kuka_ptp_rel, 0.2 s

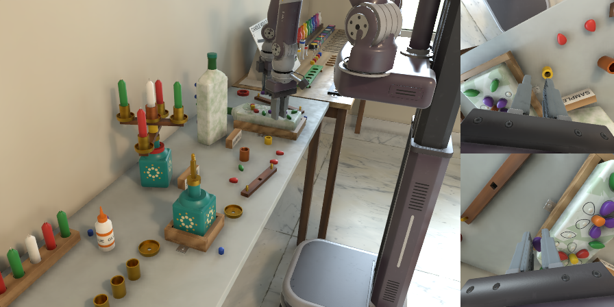R joints -1 41 32 94 -2 12 -37, 425 -183 106, 2 -1 -100, -65 76 -1, 17. L joints -33 32 43 100 1 4 -3, 318 23 107, 1 -1 -100, 57 82 0, 22. Torso joints 812. Base. Camera -3 1253 659, 32 -81 -49, -92 -38 2

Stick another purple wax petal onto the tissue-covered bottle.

R: PTP_REL {A1 -3.46, A2 -3.38, A3 -0.35, A4 8.90, A5 2.02, A6 -4.97, A7 -9.92}
R: GRIP(11.4)
L: PTP_REL {A1 4.81, A2 -4.31, A3 8.23, A4 -0.66, A5 5.13, A6 -3.34, A7 6.73}
SET_torso({t1 -4.0})
